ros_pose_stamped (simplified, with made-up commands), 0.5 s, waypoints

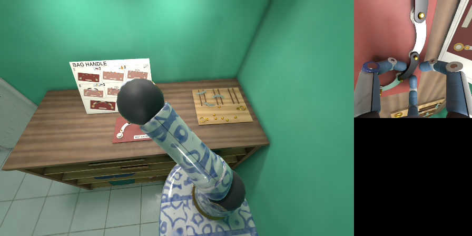R 505 232 16, 26 -9 -96, 86 -43 28, 29, tips 0 -24 133, 19 11 132, -19 11 132. Base. Head -6 56. Camera 11 144 711, 56 -6 -82, -10 -99 0
pose: {position: {x: 0.5046, y: 0.2321, z: 0.0163}, orientation: {x: 0.841, y: 0.523, z: 0.086, w: 0.110}}
gripper: {position: 0.0290}
thumb: {thumb_x: 0.0000, thumb_y: -0.0235, thumb_z: 0.1326}
index: {index_x: 0.0191, index_y: 0.0114, index_z: 0.1321}
middle: {middle_x: -0.0187, middle_y: 0.0111, middle_z: 0.1322}
base: {forward: 0.0000, left: 0.0000, turn_left: 0.000}
head: {pan: -0.101, tilt: 0.970}

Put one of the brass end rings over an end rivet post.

pose: {position: {x: 0.5026, y: 0.2204, z: 0.0548}, orientation: {x: 0.863, y: 0.488, z: 0.078, w: 0.105}}
gripper: {position: 0.0448}
thumb: {thumb_x: 0.0000, thumb_y: -0.0305, thumb_z: 0.1326}
index: {index_x: 0.0268, index_y: 0.0152, index_z: 0.1327}
middle: {middle_x: -0.0262, middle_y: 0.0153, middle_z: 0.1329}
